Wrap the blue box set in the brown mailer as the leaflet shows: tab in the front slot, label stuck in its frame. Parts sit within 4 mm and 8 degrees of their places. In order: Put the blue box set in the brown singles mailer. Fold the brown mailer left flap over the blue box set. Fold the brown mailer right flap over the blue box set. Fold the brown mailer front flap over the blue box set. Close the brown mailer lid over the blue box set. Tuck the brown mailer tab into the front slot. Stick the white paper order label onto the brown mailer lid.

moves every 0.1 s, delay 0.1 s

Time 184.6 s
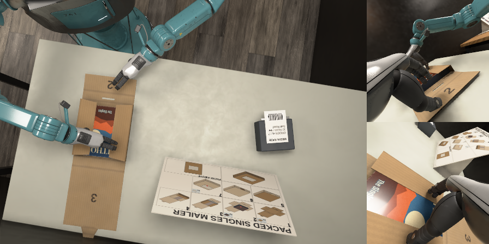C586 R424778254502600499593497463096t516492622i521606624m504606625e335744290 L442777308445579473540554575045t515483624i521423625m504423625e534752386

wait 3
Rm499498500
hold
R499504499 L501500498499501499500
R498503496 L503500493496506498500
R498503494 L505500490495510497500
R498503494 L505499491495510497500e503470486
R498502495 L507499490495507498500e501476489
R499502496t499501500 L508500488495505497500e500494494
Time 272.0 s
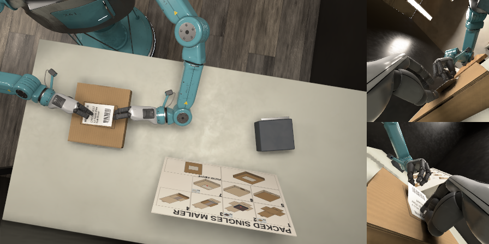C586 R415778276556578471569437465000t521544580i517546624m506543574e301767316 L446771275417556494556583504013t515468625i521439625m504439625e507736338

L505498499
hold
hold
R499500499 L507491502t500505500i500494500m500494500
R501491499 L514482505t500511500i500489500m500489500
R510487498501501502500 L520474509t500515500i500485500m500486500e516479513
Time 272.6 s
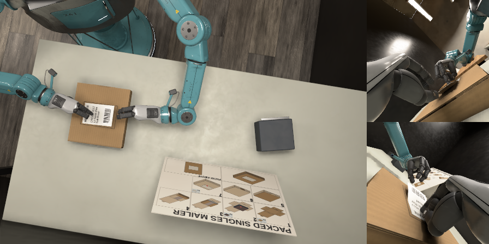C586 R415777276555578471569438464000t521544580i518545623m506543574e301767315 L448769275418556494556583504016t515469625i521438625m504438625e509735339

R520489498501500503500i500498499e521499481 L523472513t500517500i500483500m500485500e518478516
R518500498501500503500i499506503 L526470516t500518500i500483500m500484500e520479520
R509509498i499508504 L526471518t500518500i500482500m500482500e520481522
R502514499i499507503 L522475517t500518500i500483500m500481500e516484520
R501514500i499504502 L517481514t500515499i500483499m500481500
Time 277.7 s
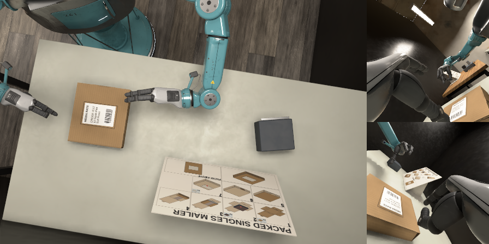C586 R387756276552581472572441462045t517516623i517585629m504567618e280736329 L465749286418556494556583504096t515512623i522394624m504394626e522721353

Rt499482498i504515496m500526502
Rt499493498m500509499
hold
Rt504502501i500506498
Rt532520502i501515494m500508499
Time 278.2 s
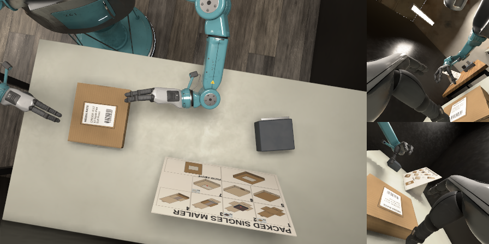C586 R387756276552581472572441462096t515489623i521602625m504606625e280736329 L465749286417556494556583504096t515512623i522394624m504394626e522721353

Rt556552490i503529484m500520496
Rt553579470i505532477m501538484
Rt517588454i504523481m501536480
Rt484567461i502510490m501519487
Ri501505494m500510491
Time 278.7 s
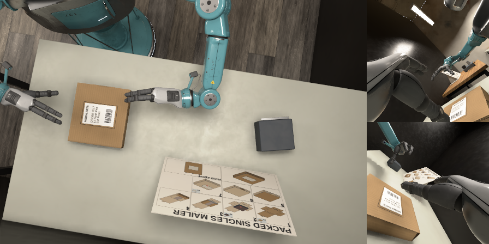C586 R387756276552581472572441462048t578580588i526639602m504648608e280736329 L465749286417556494556583504096t515512623i522394624m504394626e522721353

Rt489511493i499499501m500503496
Rt496496504i494478518m499480514
Rt494481511i491445529m499427520
Rt484467512i492420521m501400485
Rt473458502i497435507m502423454
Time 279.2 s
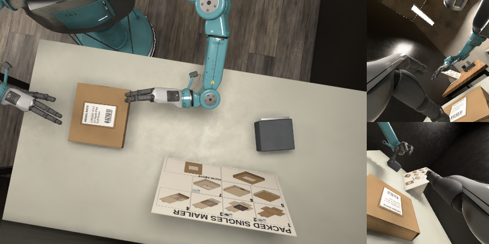C586 R387756276552581472572441462009t556594583i520617619m504621624e280736329 L465749286417556494556583504096t515512623i522394624m504394626e522721353

Rt472463494m503466457
Rt480474494i501487497m501493481
Rt491489497i500496499m500498493
Rt496496498i500496499m500500495
R506504500t497498498i501496499
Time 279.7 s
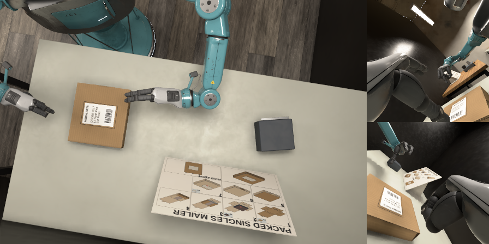C586 R387756276552581472572441462000t524547582i517552625m506543578e280736329 L465749286417556494556583504096t515512623i522394624m504394626e522721353

R516511500
R527519500
R534525499t500499500
R537527499
R537527500
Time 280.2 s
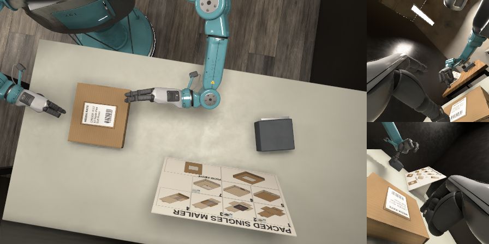C586 R399765276552581473572442462000t521544580i518548625m506544574e290752318 L465749286418556494556583504096t515512623i522394624m504394626e522721353

R531526501
R519523500
R508520500
R502518500
R500512500
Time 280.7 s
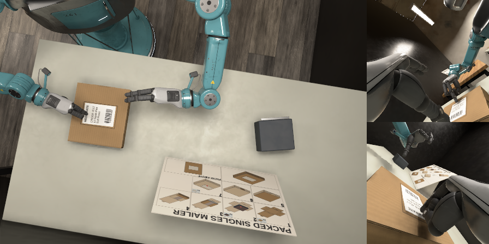C586 R410777276552581472572441462000t521544580i518548625m506544574e298764316 L465749286418556494556583504096t515512623i522394624m504394626e522721353

R500508500i499500500
Ri499500500
Ri500499500
Ri500498499
R500507499
Ri500498499
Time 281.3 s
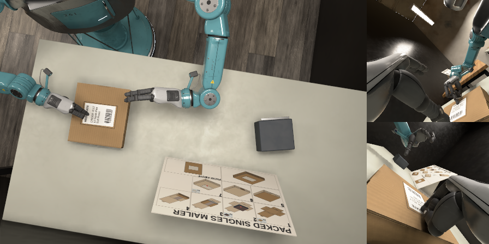C586 R410778276553580472571440463000t521544580i517549625m506544574e298764316 L465749286418556494556583504096t515512623i522394624m504394626e522721353

R500501499
R500490499
R493478499
R480468500i500499500
R467467500
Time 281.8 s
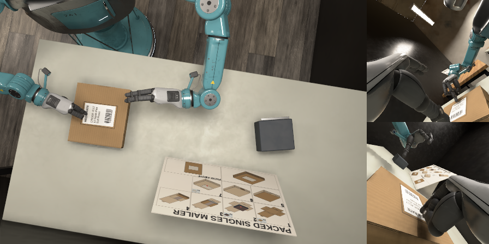C586 R408772276552581473572442462000t521544580i518545624m506544574e295758316 L465749286417556494556583504096t515512623i522394624m504394626e522721353

R459470500i500502501
R460475499i500503501
R467479499
R479486499
R491494499
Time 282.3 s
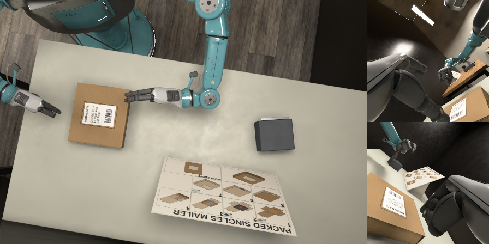C586 R390758275552581472572441462000t521544580i518546624m506544574e281738327 L465749286417556494556583504096t515512623i522394624m504394626e522721353

hold
hold
R500500500
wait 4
R499501501
hold
R500500501
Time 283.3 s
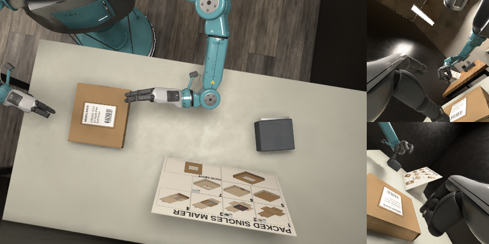C586 R388757275552581472572441462000t521544580i518546624m506544574e281738328 L465749286417556494556583504096t515512623i522394624m504394626e522721353

hold
hold
Ri499502501
Rt500501507i498510503m500500504
Rt498493528i499528505m499503521
Rt496470542i500545502m498524542
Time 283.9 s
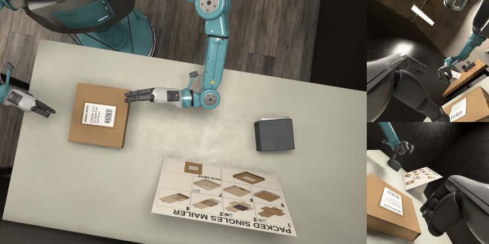C586 R388757276552581472572441462000t521544582i517550625m506544575e281738328 L465749286417556494556583504096t515512623i522394624m504394626e522721353

Rt495447533i503544498m498548543
Rt496452515i503526497m499556527
Rt498474501i504515496m500539508
Rt499490498m500519500
hold
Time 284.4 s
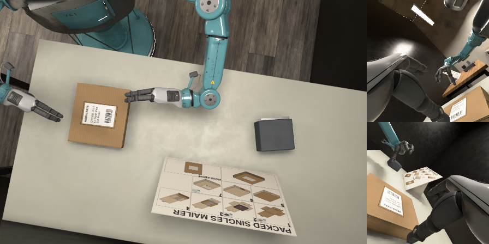C586 R388757276552581472572441462096t515491624i520603625m504602626e281738328 L465749286417556494556583504096t515512623i522394624m504394626e522721353

hold
hold
hold
hold
hold
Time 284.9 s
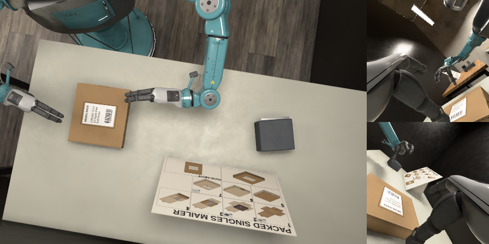C586 R388757276552581472572441462096t515488623i521606624m504606625e281738328 L465749286417556494556583504096t515512623i522394624m504394626e522721353

hold
hold
hold
hold
hold
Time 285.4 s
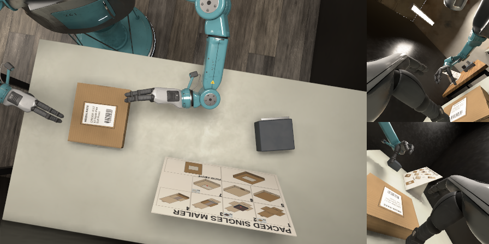C586 R388757276552581472572441462096t515488623i521606624m504606625e281738328 L465749286417556494556583504096t515512623i522394624m504394626e522721353

done
